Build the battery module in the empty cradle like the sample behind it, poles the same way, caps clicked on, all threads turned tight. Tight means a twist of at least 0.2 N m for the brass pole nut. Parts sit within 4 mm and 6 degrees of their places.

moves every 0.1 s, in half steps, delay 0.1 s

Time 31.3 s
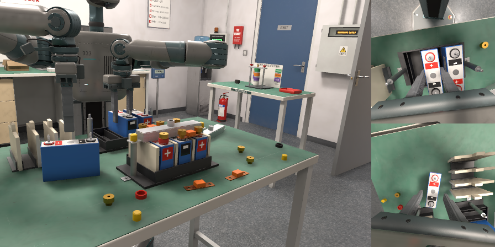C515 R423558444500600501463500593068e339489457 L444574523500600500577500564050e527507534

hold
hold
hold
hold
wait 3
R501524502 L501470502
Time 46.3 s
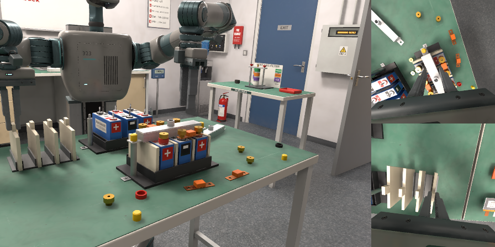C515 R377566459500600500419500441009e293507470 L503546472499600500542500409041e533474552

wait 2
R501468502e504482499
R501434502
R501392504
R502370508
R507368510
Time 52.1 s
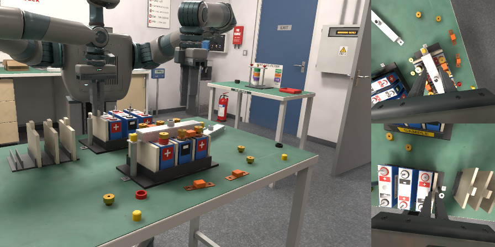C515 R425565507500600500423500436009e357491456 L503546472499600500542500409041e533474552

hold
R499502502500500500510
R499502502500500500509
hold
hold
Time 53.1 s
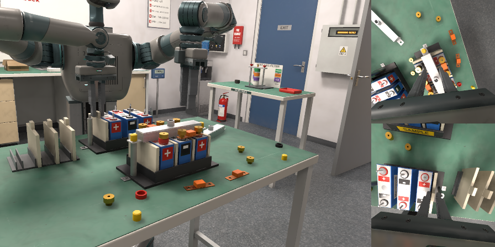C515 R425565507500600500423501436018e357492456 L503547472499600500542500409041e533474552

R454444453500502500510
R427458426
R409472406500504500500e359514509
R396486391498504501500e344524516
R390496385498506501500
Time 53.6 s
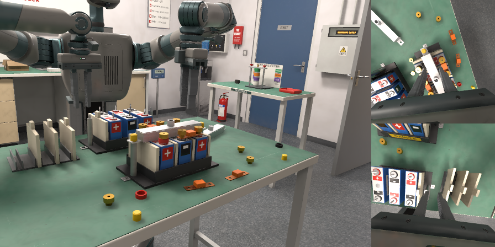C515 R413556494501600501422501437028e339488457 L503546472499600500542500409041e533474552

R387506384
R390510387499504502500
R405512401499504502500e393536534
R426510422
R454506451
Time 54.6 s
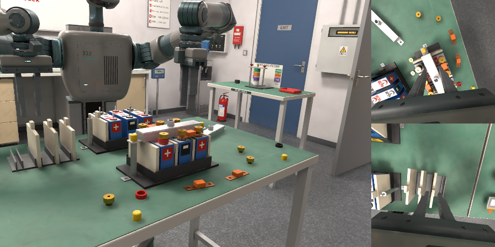C515 R386558466500600500420500440028e302498467 L503546472499600500542500409041e533474552

hold
hold
R503498503
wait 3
R499518502
R499540502498502501500
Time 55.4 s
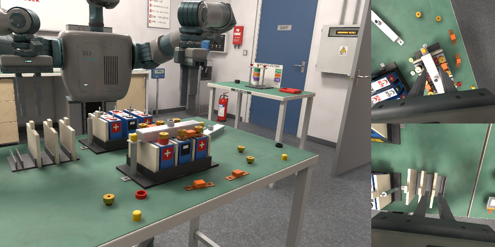C515 R387558467500600500420500440028e302498466 L503546472499600500542500409041e533474552

R499550502
R499542502
R501524502
R501512502
hold
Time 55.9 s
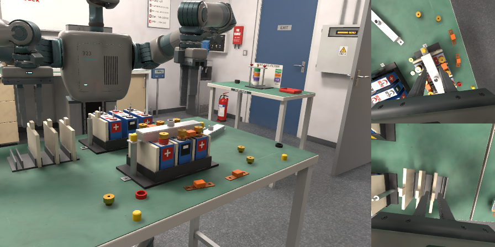C515 R387566466500600499419499441028e302502466 L503546472499600500542500409041e533474552

hold
hold
R501498504500500500472
hold
hold
hold
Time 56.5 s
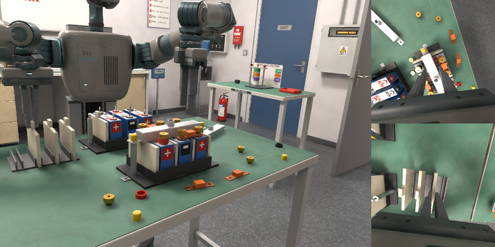C515 R387566466500600499419499441009e302502466 L503546472499600500542500409041e533474552

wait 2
R501468504
R502436506
R509392510e513446502
R513366517e523432501
R521358521e532424501
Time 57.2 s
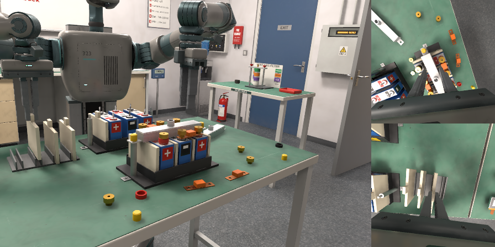C515 R387558467500600500419500441009e303499466 L503546472499600500542500409041e533474552

R523366527e535432500
R528386531500498500500e542436500
R535406540
R546426549
R555442558500498500500
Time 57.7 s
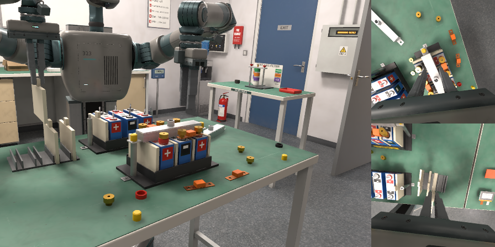C515 R392532472500600499420500441009e310484467 L503547472499600500542501409041e533474552

R565460570e577452491
R574474580500498500500e588452492
R589490592500496500500e604452491
R601500605e624452494
R610508613502496499500e639456497
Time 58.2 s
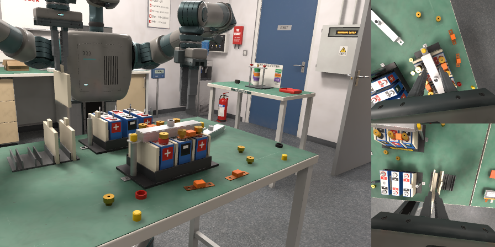C515 R406524486499600499420499440009e326473465 L503546472499600500542500409041e533474552

R611510617502496499500e646458506
R602516609e639468510
R590524598501496498500e628476516
R575536582
R560546566
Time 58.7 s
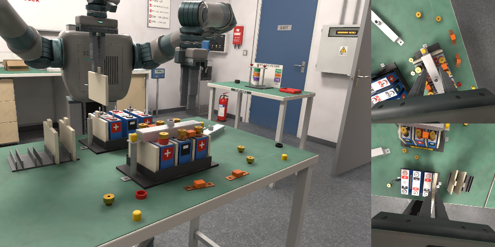C515 R428527508499600499422499437009e355464467 L504547472499600500542501409041e533474552

R541558546
R528568531500498500500
R516588518e542544485
R507602508e534554481
R499596504e523554480
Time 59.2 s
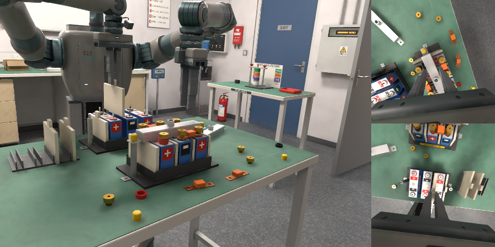C515 R437540518499600500423499436009e371467467 L503547472499600500542500409041e533474552

R497576503e516546483
R497544503
R497520503
hold
hold
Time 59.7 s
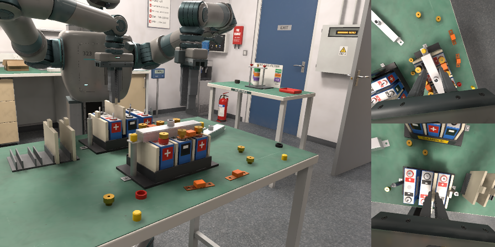C515 R438555518499600500423499436009e375475464 L503546472499600500542500409041e533474552

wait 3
R498498499
hold
R496498499
hold
hold
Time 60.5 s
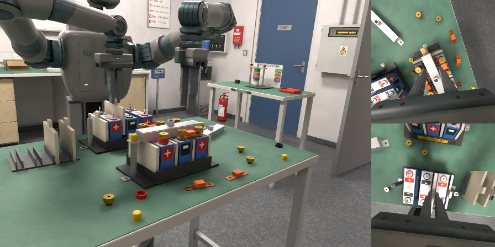C515 R437555518499600500423499436009e374475464 L503546472499600500542500409041e533474552

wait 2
R500502500499500498500
R500506500
R500512500
R498512501
R498512501
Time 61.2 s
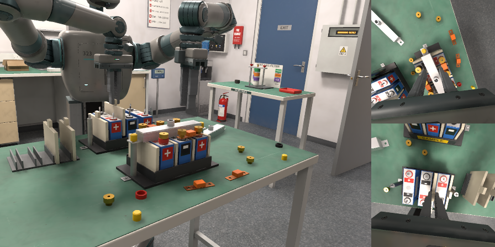C515 R437556518500600499423500436009e374476464 L503546472499600500542500409041e533474552

R498512501
R499512502
R499514502
R499514502
R498514501
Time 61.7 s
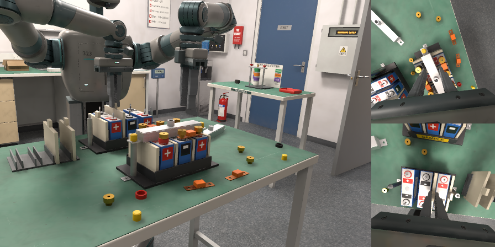C515 R437559518500600499423500436009e375478463 L503546472499600500542500409041e533474552

R498512501
R498512501
R499512502
R499512502
R499512502
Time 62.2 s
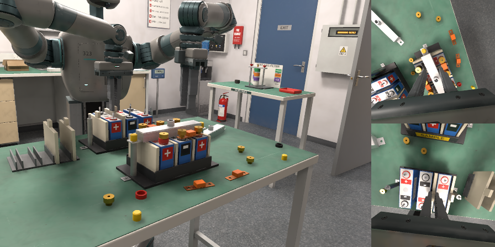C515 R437563518500600499423500436009e376480462 L503546472499600500542500409041e533474552

R497512503
R496510501
R498506501
R498504501
R499502502499500498510
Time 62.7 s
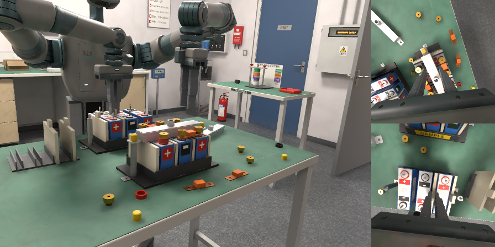C515 R437565518500600499423500436009e376482462 L503546472499600500542500409041e533474552

R499500502499500498509
hold
R498498501500500500500
hold
hold
R498478501e492484502
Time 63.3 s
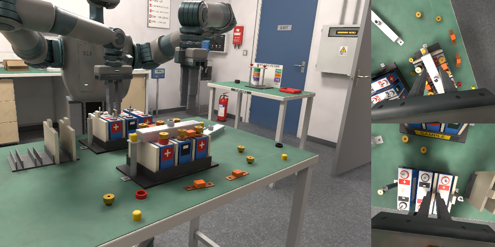C515 R437566518501600499423500436018e376482462 L503546472499600500542500409041e533474552

R492456494
R473444473500502500500
R446450445500502500510
R418464414500504500500e362506479
R397478393e333520482
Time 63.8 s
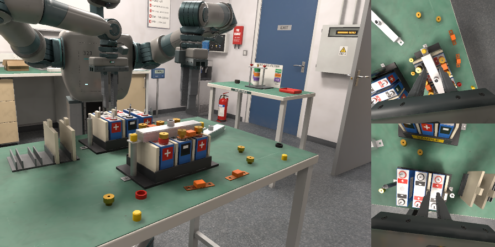C515 R433558512501600499423500437028e369478462 L504546472499600500542500409041e533474552

R385490382501504502500e323532487
R382498379501504502500e324544497
R384504379501506502500e331548507
R387508382e343548518
R402508398499504502500
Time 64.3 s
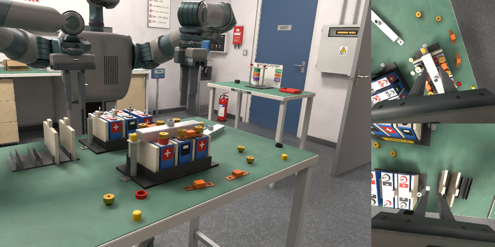C515 R409556487501600501421501439028e332484459 L503546472499600500542500409041e533474552

R421508417
R453504449499502502500
hold
hold
R501498502
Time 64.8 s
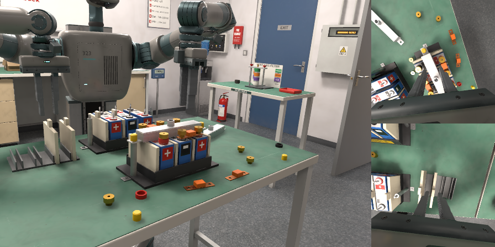C515 R396558474500600501420501441028e312491463 L503546472499600500542500409041e533474552

hold
R499498502
hold
hold
R501498504
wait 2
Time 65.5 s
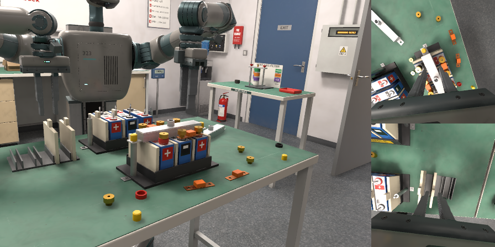C515 R396558474500600500419500441028e312491463 L503546472499600500542500409041e533474552

R501520502
R501540502498500499500
R499550502
R499542502
R501524502
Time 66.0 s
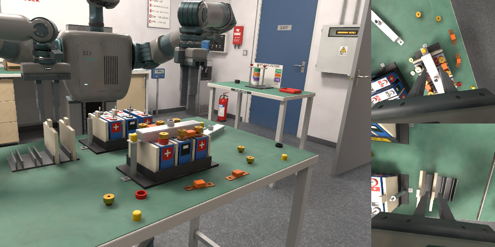C515 R397564474500600500420500441028e313494463 L503546472499600500542500409041e533474552

R501512502
hold
hold
hold
R501498502500500500472
hold
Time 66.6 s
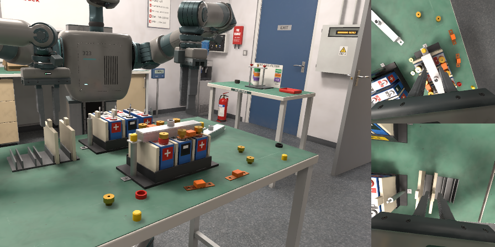C515 R397566474500600499419500441028e313496462 L503546472499600500542500409041e533474552

hold
hold
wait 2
R501468504e503480503
R502434506e502462508
R507390510e510440512
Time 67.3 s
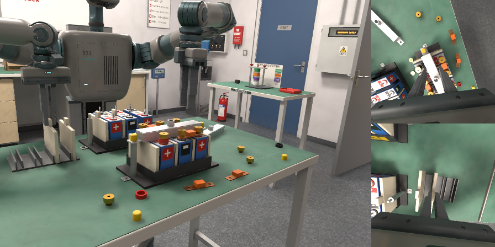C515 R397565474500600500420500441009e313495462 L503547472499600500542500409041e533474552

R514364519e519428513
R520356523e527424513
R525364528e533426513
R531384532e541434511
R537404541e548440508
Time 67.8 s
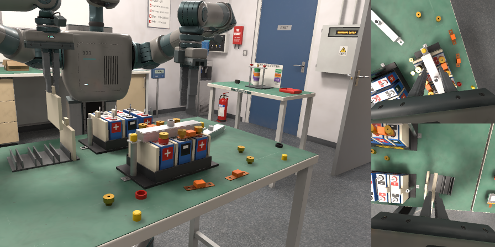C515 R400538477500600499419500441009e316481465 L503546472499600500542500409041e533474552

R547424551500498500500e560446505
R557442562e570448504
R568460573500496500500e585450504
R577476583e597452504
R592492596500496500500e616454504
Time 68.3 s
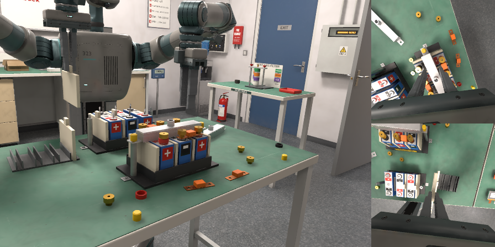C515 R411524489500600499420499440009e328468467 L503546472499600500542500409041e533474552

R604502609e635456509
R611508619500496500500e649458517
R612512621502496499500e654464526
R606518616e646472533
R596524605501496498500e634482535
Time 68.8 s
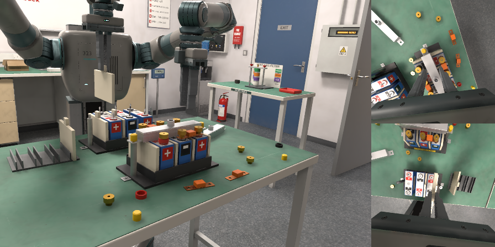C515 R433525511499600499422499438009e356458470 L503547472499600500542501409041e533474552

R581536586e616496530
R565546570e596508521
R545558551e576520510
R529570535e561530500
R514588519e547542490
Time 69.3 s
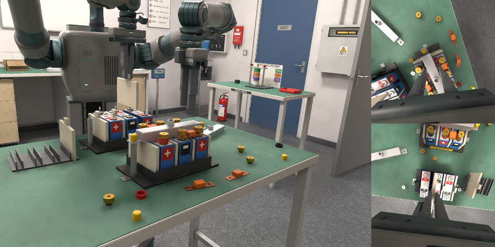C515 R448535527500600499423499437009e380456477 L504546472499600500542500409041e533474552

R505602509e539550484
R499598504500498500500e532552482
R498578501e524544484
R498546501e514528490
hold
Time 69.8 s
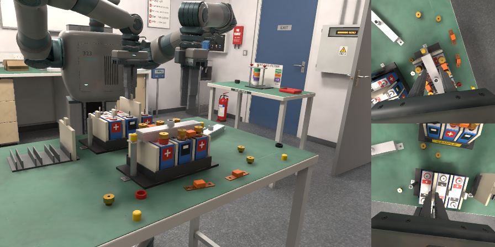C515 R450554529500600499423500436009e389464474 L504547472499600500542500409041e533474552

R496504501
hold
hold
R498498501
hold
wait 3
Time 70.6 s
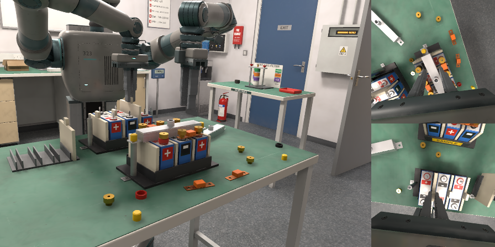C515 R450555529500600499423500436009e390466474 L504546472499600500542500409041e533474552

R498500499
R498506499
R498510499499500498500
R496512501
R496512501
R496512501
R498512501
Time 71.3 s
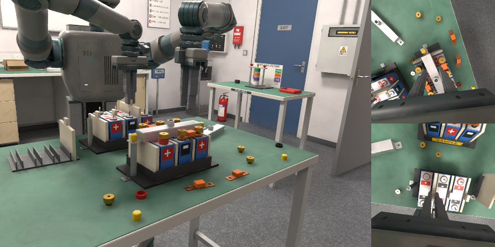C515 R450558528501600499423500436009e390467473 L504547472499600500542500409041e533474552

R498512501
R497512503
R497512503
R496512501
R498512501
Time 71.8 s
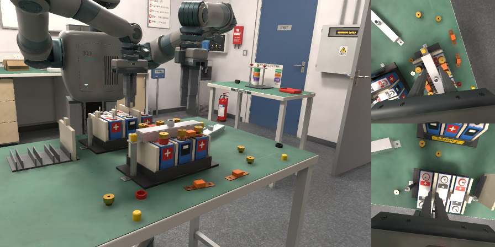C515 R450561528501600499423500436009e391469473 L504547472499600500542500409041e533474552

R498512501
R498512501
R498512501
R498512501
R498512501
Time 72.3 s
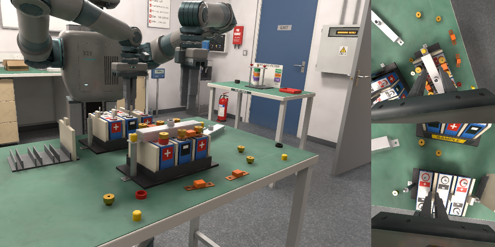C515 R450564528501600499423500436009e392471472 L504546472499600500542500409041e533474552

R498510501
R497506503
R497502503
R497500503500500500510
R498500501500500500509
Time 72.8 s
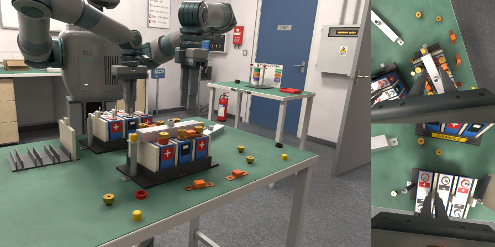C515 R450566528500600499423500436009e393472472 L504547472499600500542500409041e533474552

hold
hold
hold
hold
R496476501e490486501
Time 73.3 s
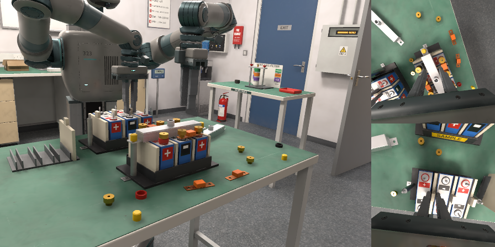C515 R450566528500600499423500436018e393472472 L504546472499600500542500409041e533474552

R493456498e480476502
R479444479e452472494
R458450458500502500510e425482479
R434458432500504500500e391492464
R417468412e368504457
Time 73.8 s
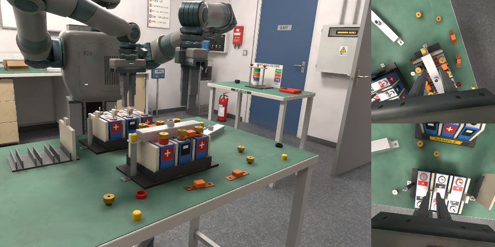C515 R447559525500600499423500436029e387468471 L504547472499600500542500409041e533474552

R405480399500504500500e351516455
R398490391500504500500e344528460
R395500390501504502500e341536467
R395506390501504502500e342542477
R395510390501504502500e345546486
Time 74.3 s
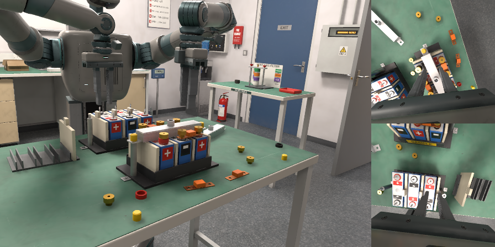C515 R429555505501600500421501438028e356471463 L503546472499600500542500409041e533474552

R399510395499504502500e358548495
R412510410499504502500e381542501
R430510429498504501500e412534506
R458506456
R482502481
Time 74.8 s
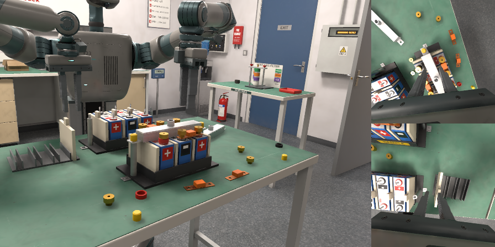C515 R409557484501600501420501440028e327480462 L503546472499600500542500409041e533474552

hold
hold
hold
hold
hold
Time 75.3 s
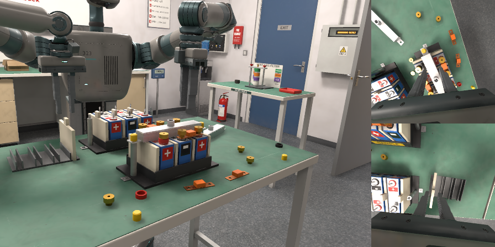C515 R407558481501600500419501441028e324481463 L503546472499600500542500409041e533474552

hold
R501496504
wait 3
R501522502
R501542502501500502500
R499552502
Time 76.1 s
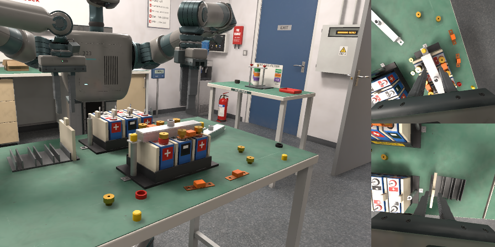C515 R407558481501600500419501441028e324481463 L503546472499600500542500409041e533474552

R499544502
R499526502
hold
R501502502
R501500502
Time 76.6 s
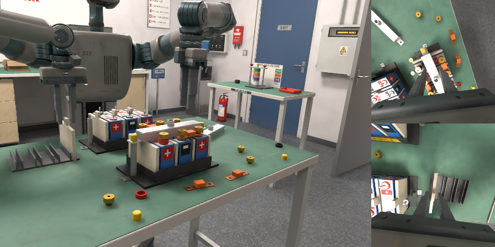C515 R407566481500600501419500441028e326486461 L503546472499600500542500409041e533474552

R501500502500500500472
hold
hold
hold
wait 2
R499468502
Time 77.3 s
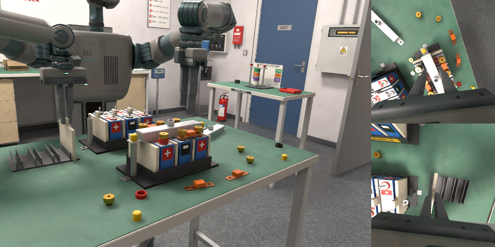C515 R407566481500600500419500441009e326486460 L503546472499600500542500409041e533474552

R499434502e496464514
R501394504e494440523
R502376508
R510374512
R516388518
